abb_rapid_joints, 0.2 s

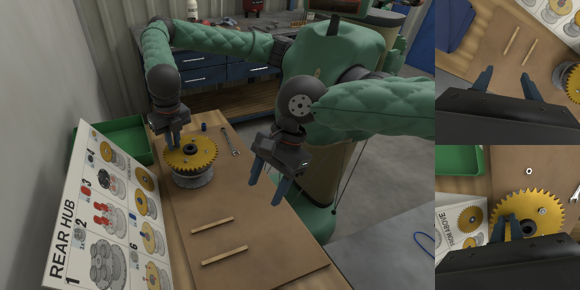R joints 104 21 -93 98 -77 91 160, 729 82 130, 0 -1 -100, -99 -13 0, 12. L joints -23 114 37 126 -81 76 59, 626 396 190, 30 5 -95, 16 -99 0, 60. Torso joints 513. Camera 882 673 616, -35 -69 -63, -88 47 -1
T_ROB_R: MoveAbsJ [104.4,20.8,-92.6,98.2,-76.8,90.6,159.5], vmax, fine, tool0;
T_ROB_R: g_MoveTo 11.9;
T_ROB_L: MoveAbsJ [-22.8,114.1,36.6,126.3,-81.2,76.3,59.3], vmax, fine, tool0;
T_ROB_L: g_MoveTo 60.0;
Set_torso [513.1];

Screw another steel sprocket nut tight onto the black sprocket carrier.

T_ROB_R: MoveAbsJ [104.5,20.7,-92.8,98.2,-76.7,90.5,162.4], vmax, fine, tool0;
T_ROB_R: g_MoveTo 22.9;
